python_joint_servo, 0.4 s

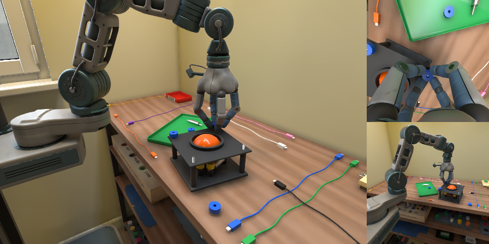R joints 26 18 19 96 0 66 -14, 492 -347 97, 0 0 -100, 87 -50 0, 19, tips 0 -19 157, 19 0 157, 0 19 157, -19 0 157. Torso joints 573. Base. Camera 95 -787 345, 50 78 -38, 83 -55 -3
arm.servo_j([0.461, 0.306, 0.323, 1.667, 0.001, 1.151, -0.248])
arm.gripper.move(0.019)
arm.move_thumb(0.000, -0.019, 0.157)
arm.move_index(0.019, 0.000, 0.157)
arm.move_middle(0.000, 0.019, 0.157)
arm.move_ring(-0.019, 0.000, 0.157)
torso.move(0.573)
base.move(0.000, 0.000, 0.000)

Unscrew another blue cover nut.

arm.servo_j([0.581, 0.136, 0.311, 1.682, 0.001, 1.150, -1.113])
arm.gripper.move(0.004)
arm.move_thumb(0.000, -0.008, 0.151)
arm.move_index(0.002, 0.000, 0.148)
arm.move_middle(0.000, 0.000, 0.147)
arm.move_ring(-0.001, 0.000, 0.148)
